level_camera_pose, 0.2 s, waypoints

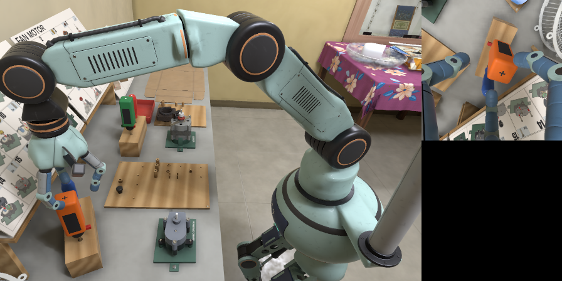R -253 422 370, 1 100 0, -97 1 -26, 62, tips 0 -39 146, 34 19 147, -34 19 147. Base. Camera 671, 5 60 80, 100 -8 0
R437606343501600500403501474062t500500500i500500500m500500500 B500500500

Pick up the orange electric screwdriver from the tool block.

R431606342500600500402500478062
